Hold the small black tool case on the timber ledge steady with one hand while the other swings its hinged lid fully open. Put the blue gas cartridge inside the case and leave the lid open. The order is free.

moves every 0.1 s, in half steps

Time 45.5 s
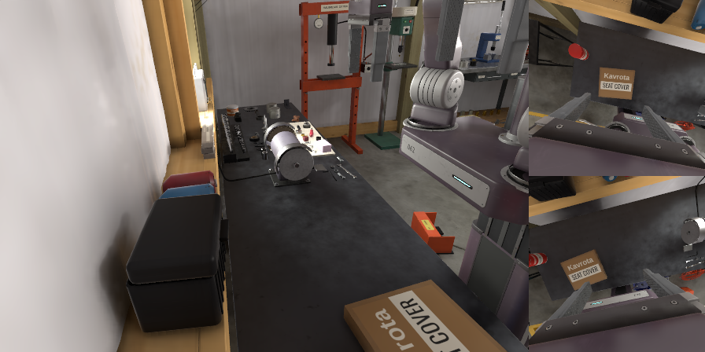C526 R558535441500600500485500599110e609483475 L574520367500600500485500599110e625483387

R501500502 L501498502
R490508495500494504500 L486508497499500503500
R472522487497484510500 L463522488497500508497
R449538479494472517500 L437538481494498513500
R431550471490462525500 L411552474490498519500
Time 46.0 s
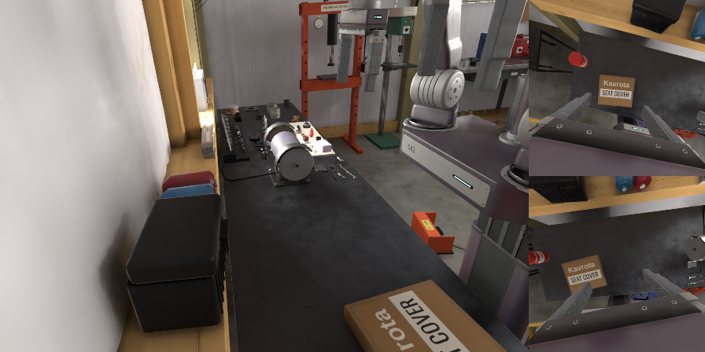C526 R551541438492600496470501595110e608484475 L564526364494600497484502599107e623483387

R423554465488458530500 L399562470489500521500
R423552465486456531500 L398564473490500523495
R427550466484456530500 L398564475490500525500
R431550464479458529500 L399566476489500528497
R434548463477458528500 L400566480490500530500
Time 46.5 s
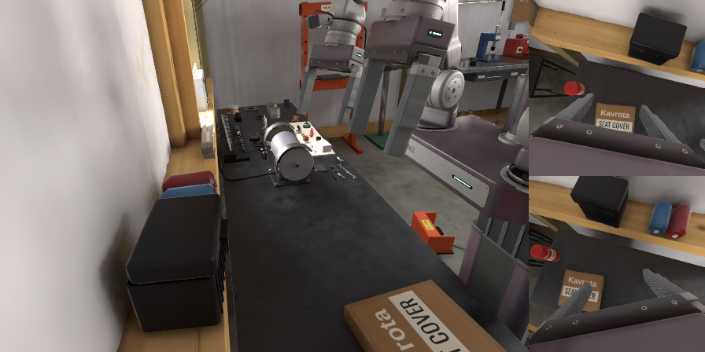C526 R531556427472593474435501576110e606484475 L536544357473596488483507598099e615485385

R434548463476458526500 L403568486491502531497
R431550460472464528500 L405570491489502532500
R424552458466470528500 L407570497489504534500
R421552462464482529500 L413566503492504535496
R423550465465494526500 L423562510494504534500
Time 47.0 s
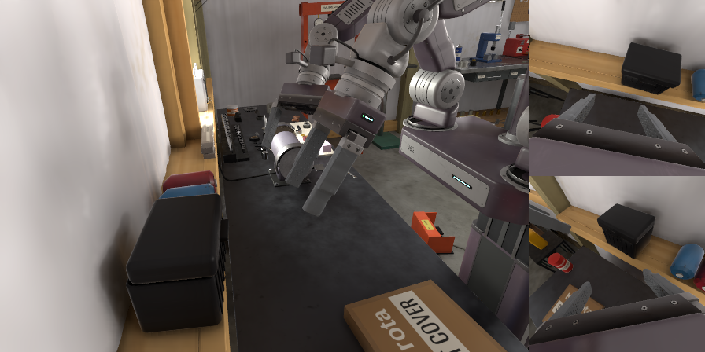C526 R511570416463573443417501555110e592489474 L511563355448583482483510598092e607488384

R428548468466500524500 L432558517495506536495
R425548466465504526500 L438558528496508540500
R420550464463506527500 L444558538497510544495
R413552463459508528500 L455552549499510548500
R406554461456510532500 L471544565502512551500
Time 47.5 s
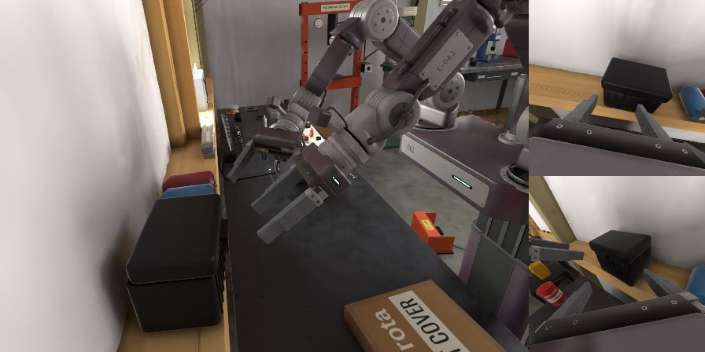C526 R489585406448541425418501558110e569507469 L496579365419557486487506599082e597494383

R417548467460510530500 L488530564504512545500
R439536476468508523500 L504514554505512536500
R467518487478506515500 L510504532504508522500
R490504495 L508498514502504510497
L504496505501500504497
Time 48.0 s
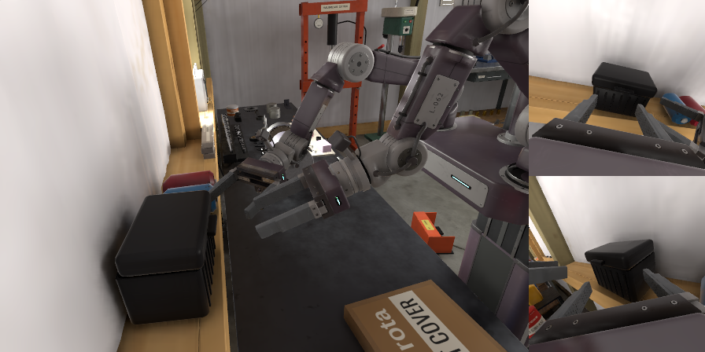C526 R477592402440518422421502561110e557530466 L496582374408538493493501600079e590500384

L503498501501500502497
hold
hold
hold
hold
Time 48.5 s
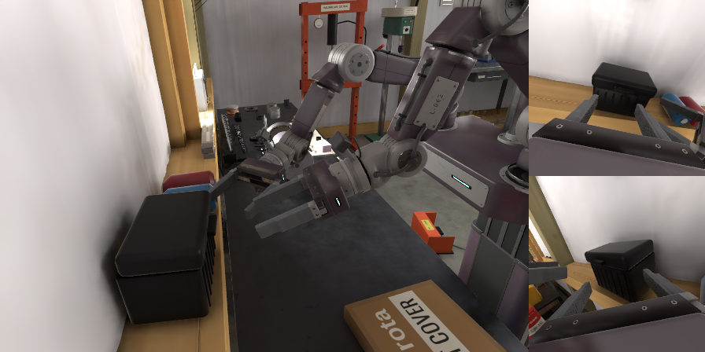C526 R477592401440517422421502561110e557530466 L496582374408538493493500600079e589500384

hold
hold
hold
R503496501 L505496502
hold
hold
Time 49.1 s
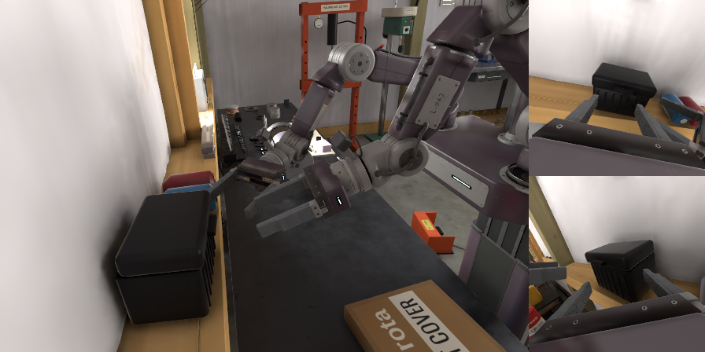C526 R477592401440517422421502561110e557530466 L496582374408538493493501600079e589500384

R501498502 L499498503
R486504497501504502500 L481502507499500503500
R468512489501510502500 L463506514500500506495
R452516482501512502500 L446508516501500508500
R445518478502514499500 L435510516500500511500
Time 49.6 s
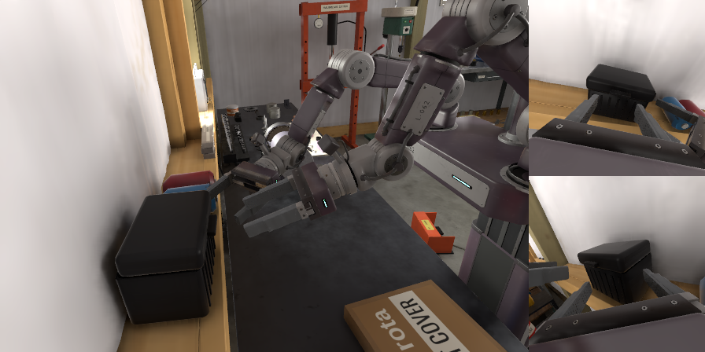C526 R471594399436517425424500565110e556535463 L489583376406535493493500600079e584504385

R449516468 L433514510
R458510463500506500500 L439516502
R472504470 L457512499501500502500
R487502483 L478506498
R498498494
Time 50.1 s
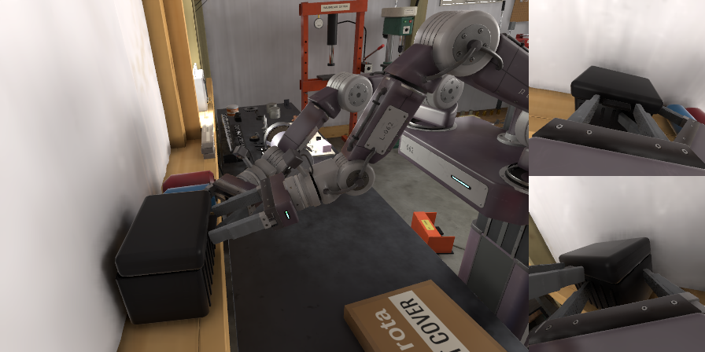C526 R460597391432518429428501569110e555547459 L474587377405531493493500600074e577514386

R502498499
hold
L501498502500500500466
hold
hold
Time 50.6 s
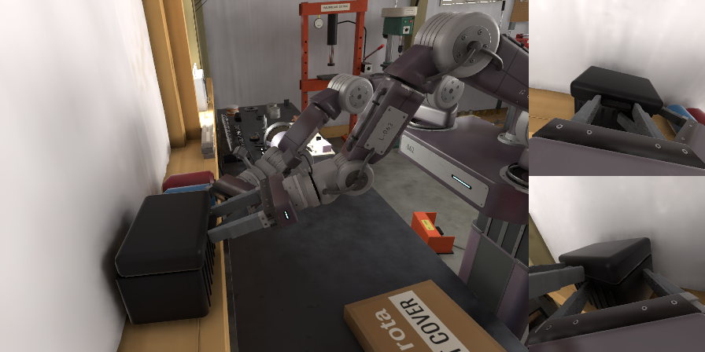C526 R460597391432518429428501569110e555548458 L474587377405531493492500600059e577514386

hold
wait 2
R510498503500496500500 L508498505500496500500
R515498505500492500500 L517498511500492500500
R517498506500492500500 L522498513500492500500
R515496507500492500500 L522498513500496500500
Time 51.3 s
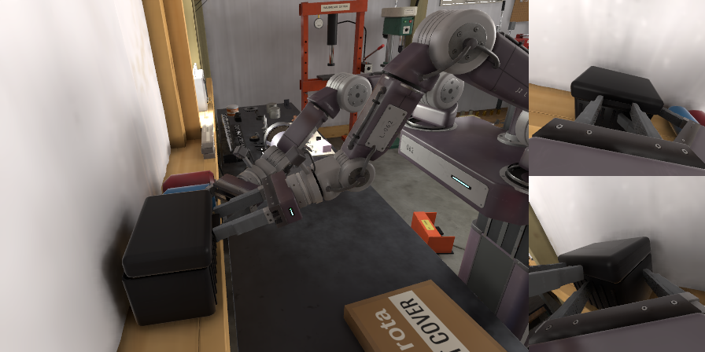C526 R462598392435518426425501566110e555547460 L477587378406531488487500599060e577513389

R515496507500494500500 L518498508499498498500
R512496504500496500500 L514498508499498498500
R504498500 L510496505
R498498501 L508494503
R496500501 L505488502
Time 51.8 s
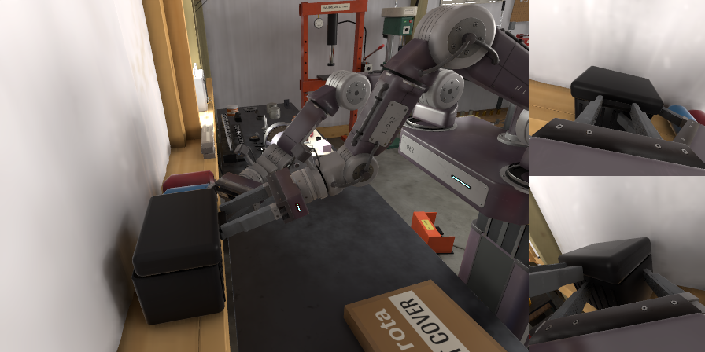C526 R464597392438518424422501563110e555546461 L479587380406531485484500599060e578512391

R496500501500500500500 L507482502
L507482502
L508484503
hold
hold
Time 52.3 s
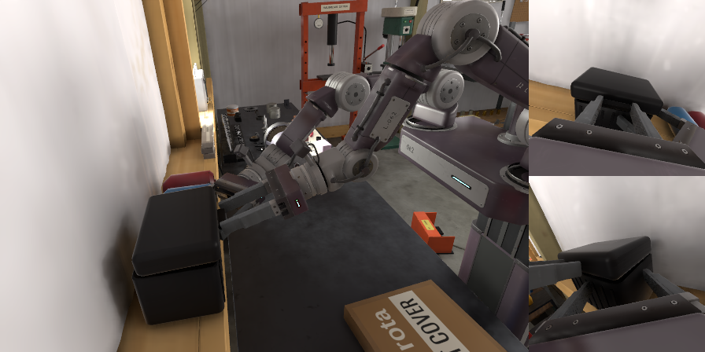C526 R464598392439518423422501562110e554547461 L479585379407532484484500599060e579510391

R501498502 L501480502
L494466502
R503496501 L489452500
L487446499498502505500
R504498499 L482442498
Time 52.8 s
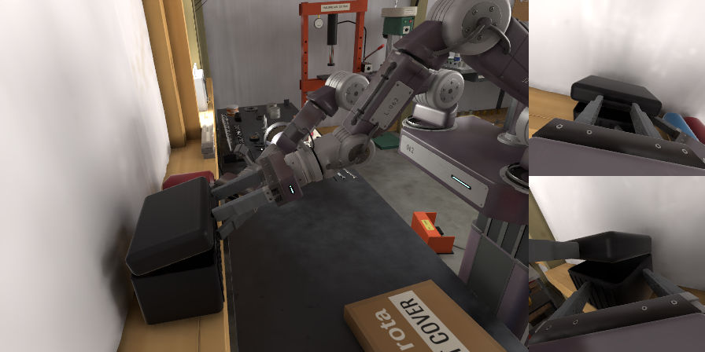C526 R464597392438518424422501563110e555546461 L476576379406532485485500599060e582507390

L478442498
R502498499 L473444497500500504500
L469446497
L465452498498502505500
R502498499 L463454497
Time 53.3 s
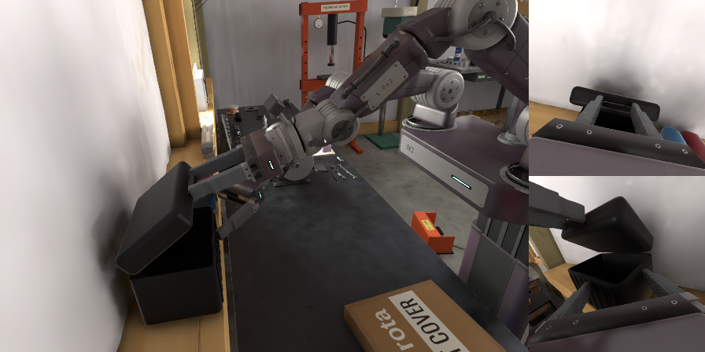C526 R463597392438518424423501563110e555547461 L467564378406532485484500599060e583505390

L463458497
L463462497498502507500
L465466498
R506496498 L469472497500500506500
L473476497
